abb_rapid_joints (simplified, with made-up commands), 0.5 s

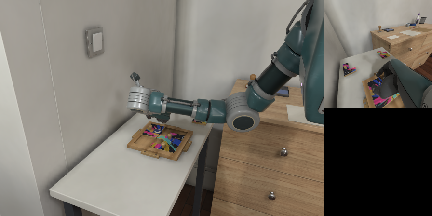R joints 24 11 -23 78 -33 -113 152, 544 -296 80, 44 -45 -78, -69 -72 2, 14, tips 15 27 124, 15 68 125, 7 44 70, -10 40 65, -21 39 57. Torso joints 819. Base. Camera 167 529 550, 35 -83 -43, -92 -40 3
MoveAbsJ [24.4,11.3,-22.6,78.0,-33.2,-112.9,151.7], v10, fine, tool0;
g_MoveTo 14.1;
Set_thumb [15.1,26.6,123.9];
Set_index [15.0,67.6,125.5];
Set_middle [6.7,44.0,69.7];
Set_ring [-10.0,40.5,64.7];
Set_little [-21.3,39.2,56.7];
Set_torso [819.3];
Set_base [0.0,0.0,0.0];

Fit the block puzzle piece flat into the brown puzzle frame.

MoveAbsJ [8.1,20.8,-17.6,97.9,-33.3,-94.8,139.6], v200, fine, tool0;
g_MoveTo 14.4;
Set_thumb [14.9,26.5,123.9];
Set_index [15.4,66.9,125.4];
Set_middle [6.6,43.9,73.5];
Set_ring [-10.0,40.4,65.5];
Set_little [-21.3,39.3,59.4];
Set_base [0.0,0.1,0.0];
